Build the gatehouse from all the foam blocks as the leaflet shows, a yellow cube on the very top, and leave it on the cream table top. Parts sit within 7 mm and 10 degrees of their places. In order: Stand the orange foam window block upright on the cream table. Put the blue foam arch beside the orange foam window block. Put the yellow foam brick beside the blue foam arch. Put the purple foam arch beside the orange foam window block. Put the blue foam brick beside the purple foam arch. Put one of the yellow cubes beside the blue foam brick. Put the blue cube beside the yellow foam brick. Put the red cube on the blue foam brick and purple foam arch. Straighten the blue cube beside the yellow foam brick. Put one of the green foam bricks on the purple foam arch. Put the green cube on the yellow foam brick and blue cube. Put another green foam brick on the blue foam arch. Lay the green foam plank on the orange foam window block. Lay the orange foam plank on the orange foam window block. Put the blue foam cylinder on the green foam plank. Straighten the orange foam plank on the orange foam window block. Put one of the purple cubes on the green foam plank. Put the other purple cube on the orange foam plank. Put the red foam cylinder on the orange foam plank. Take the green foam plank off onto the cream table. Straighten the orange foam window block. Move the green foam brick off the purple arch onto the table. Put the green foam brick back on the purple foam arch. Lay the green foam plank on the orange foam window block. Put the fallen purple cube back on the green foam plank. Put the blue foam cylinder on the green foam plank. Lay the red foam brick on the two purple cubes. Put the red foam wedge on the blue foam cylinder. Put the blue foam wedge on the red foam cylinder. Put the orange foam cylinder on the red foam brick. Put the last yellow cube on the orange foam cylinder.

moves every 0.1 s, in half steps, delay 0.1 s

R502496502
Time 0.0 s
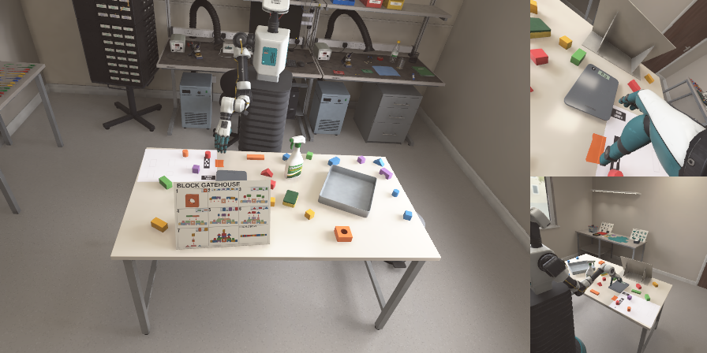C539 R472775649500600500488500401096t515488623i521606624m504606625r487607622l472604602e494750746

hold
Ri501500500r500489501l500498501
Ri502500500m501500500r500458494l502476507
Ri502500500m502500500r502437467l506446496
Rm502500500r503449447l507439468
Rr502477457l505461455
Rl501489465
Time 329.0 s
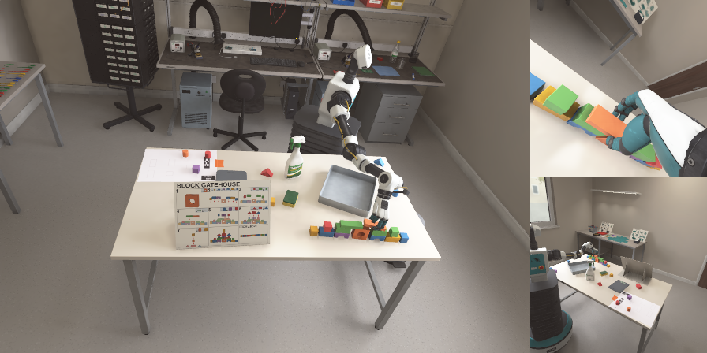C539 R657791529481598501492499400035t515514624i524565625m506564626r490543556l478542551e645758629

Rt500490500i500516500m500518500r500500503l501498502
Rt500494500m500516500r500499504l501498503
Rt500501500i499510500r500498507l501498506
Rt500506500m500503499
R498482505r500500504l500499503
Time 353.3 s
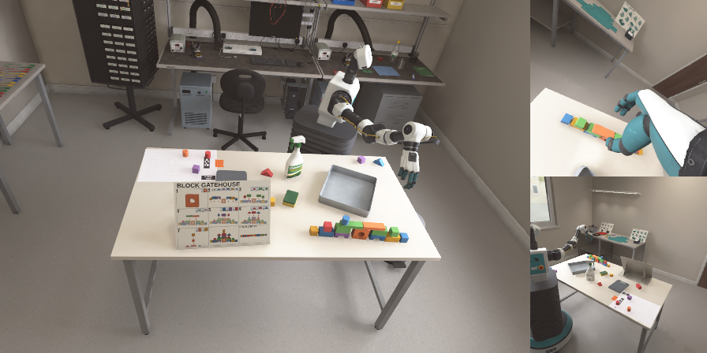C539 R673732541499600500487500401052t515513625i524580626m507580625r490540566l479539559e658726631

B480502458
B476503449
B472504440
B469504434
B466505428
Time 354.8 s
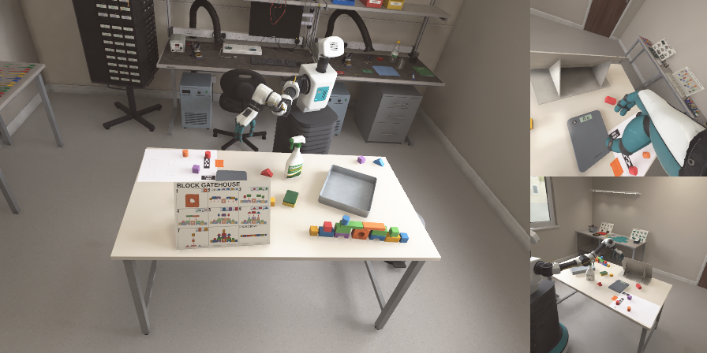C539 R487731616500600500422500437052t515513625i524580626m507580625r490540566l479539559e537726693

B472504441
B475503448
B480503456
B484502465
B488501475
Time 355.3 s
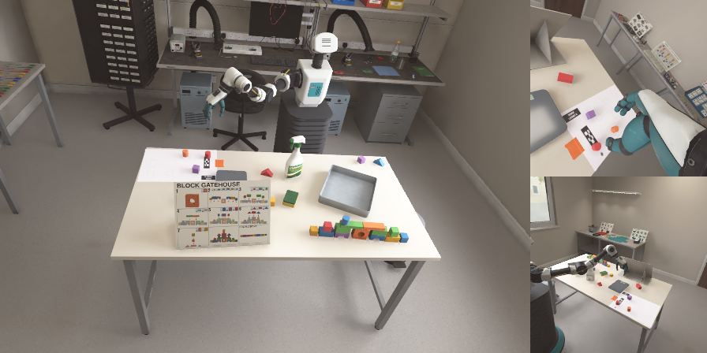C539 R453731656500600500411500454052t515513625i524580626m507580625r490540566l479539559e518726719

B493500485
hold
hold
hold
hold
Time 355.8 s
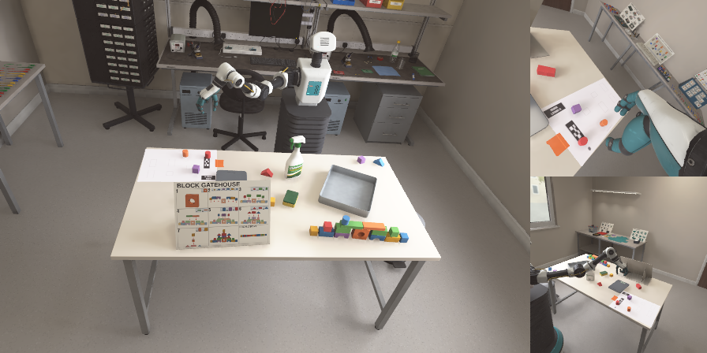C539 R447732663500600500410500457052t515513625i524580626m507580625r490540566l479539559e516726723

hold
hold
hold
hold
R506522501t500501500i500499500m500499500
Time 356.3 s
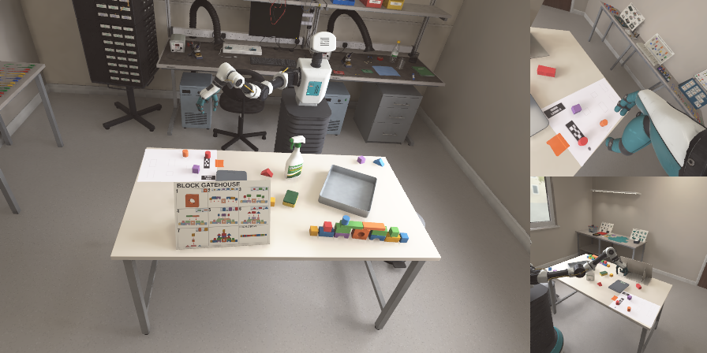C539 R447732664500600500410500457052t515513625i524580626m507580625r490540566l479539559e515726723

R508550501
R508584499
R509598497500498500500
R509608497
R511612498
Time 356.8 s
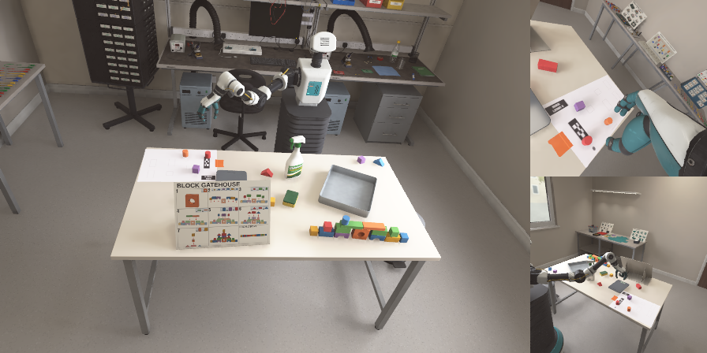C539 R448748663500600500410500456050t515514625i523579626m507579625r490540566l479539559e512745728

R511612496
R511610496498498500500
R513610496
R511610496
R511606496
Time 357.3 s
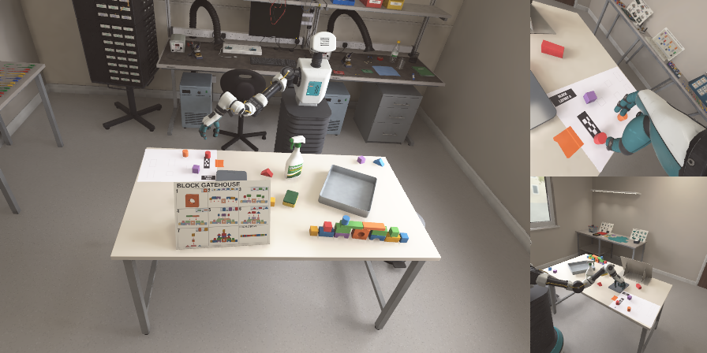C539 R450775661500600500411500455050t515514625i523579626m507579625r490540566l479539559e509763737

R509596497500498500500
R508578499
R506556499
R506530501
hold
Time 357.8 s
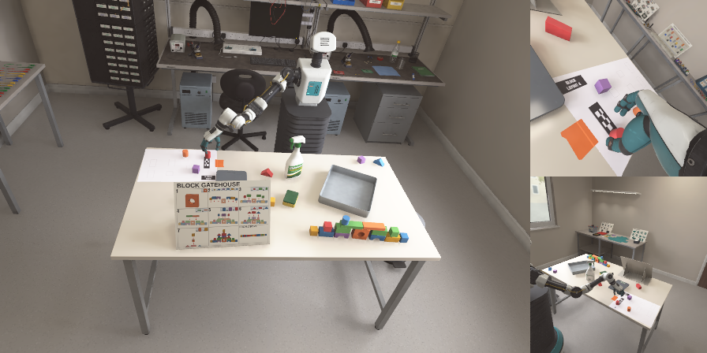C539 R452796660500600500411500455050t515514625i523579626m507579625r490540566l479539559e510770740

hold
hold
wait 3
R500494502
hold
hold
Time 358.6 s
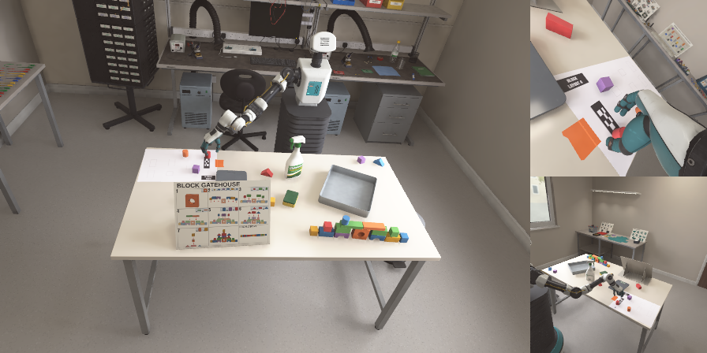C539 R452796660500600500411500455050t515514625i523579626m507579625r490540566l479539559e510770740

R502496502
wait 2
R493474507504498501500
R484450511506496503500
R473420518509494508500
R470410523512492510500
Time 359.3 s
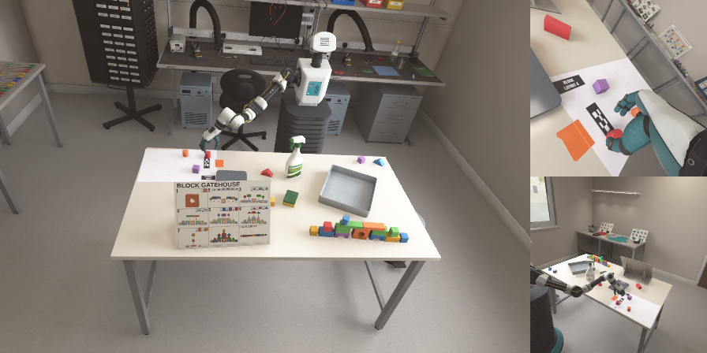C539 R448787662497600504412499452050t515514625i523579626m507579625r490540566l479539559e509767739

R465400525514492511500
R463398524514492511500
R464398522514492511500
R463398524514492511500
R465398525514492511500
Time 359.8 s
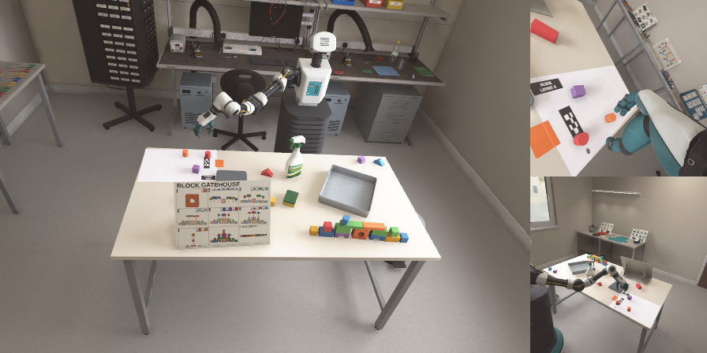C539 R439766667489598515415499447050t515514625i523579626m507579625r490540566l479539559e509752732

R465402525514492513500
R470414519512492510500
R477430516511494508500
R488456510505496505500
R499480508
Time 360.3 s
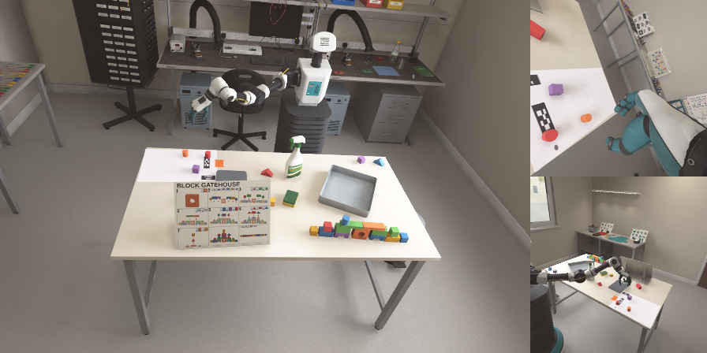C539 R432748671482596523419498442050t515514625i523579626m507579625r490540566l479539559e511734727

hold
hold
hold
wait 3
R503498505
hold
